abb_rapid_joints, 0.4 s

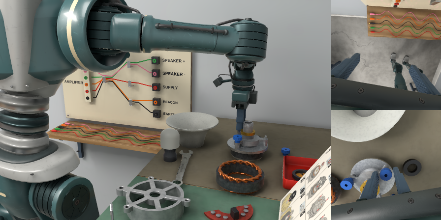R joints 80 63 -98 85 -93 72 -77, 481 -403 84, 1 0 -100, 98 17 1, 33. L joints 72 -23 59 101 103 116 110, 442 372 251, 0 0 -100, 0 -100 0, 110. Torso joints 496. Base. Camera -543 -737 481, 81 49 -31, 51 -86 -2
T_ROB_R: MoveAbsJ [80.4,62.6,-98.4,84.5,-93.2,72.5,-77.2], vmax, fine, tool0;
T_ROB_R: g_MoveTo 32.7;
T_ROB_L: MoveAbsJ [72.4,-23.2,59.0,100.6,102.9,115.7,110.0], vmax, fine, tool0;
T_ROB_L: g_MoveTo 110.0;
Set_torso [496.4];
Set_base [0.0,0.0,0.0];

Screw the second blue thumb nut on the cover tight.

T_ROB_R: MoveAbsJ [80.6,62.4,-98.7,84.3,-93.0,72.5,-134.7], vmax, fine, tool0;
T_ROB_L: MoveAbsJ [72.4,-23.3,59.1,100.7,102.9,115.6,110.0], vmax, fine, tool0;
Set_base [0.0,0.1,0.0];
